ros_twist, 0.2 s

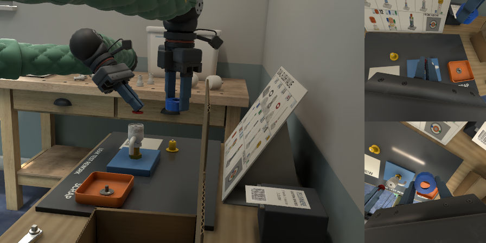R 723 -185 211, 0 0 -100, 47 -88 0, 50. L 630 -43 169, 66 -33 -67, -45 -89 -1, 5. Base. Camera 668 -1023 396, 8 96 -26, 100 -7 5

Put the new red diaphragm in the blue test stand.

right_twist: {linear: {x: 0.000, y: -0.002, z: 0.000}, angular: {x: 0.00, y: 0.00, z: 0.00}}
right_gripper: {position: 0.040}
left_twist: {linear: {x: -0.009, y: -0.060, z: -0.043}, angular: {x: -0.02, y: 0.01, z: -0.11}}
left_gripper: {position: 0.006}
cmd_vel: {linear: {x: 0.000, y: 0.000}, angular: {z: 0.00}}
